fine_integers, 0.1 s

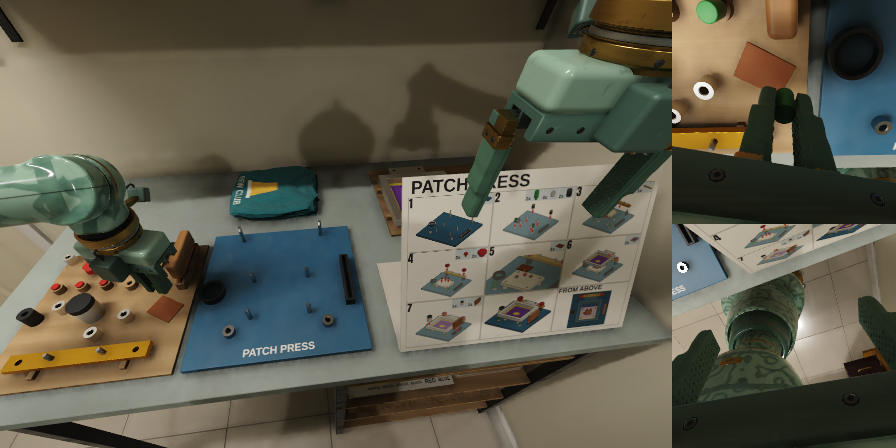R 374 -186 325, 0 -1 -100, 1 -100 1, 110. L 422 315 89, 0 1 -100, -12 -99 -1, 15. Base. Camera 174 2 491, 71 1 -71, 2 -100 0
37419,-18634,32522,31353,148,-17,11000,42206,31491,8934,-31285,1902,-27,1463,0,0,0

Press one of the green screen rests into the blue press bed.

37435,-18642,32481,31360,152,-17,11000,40261,26366,8898,-31373,1909,-39,18,-4,-7,0
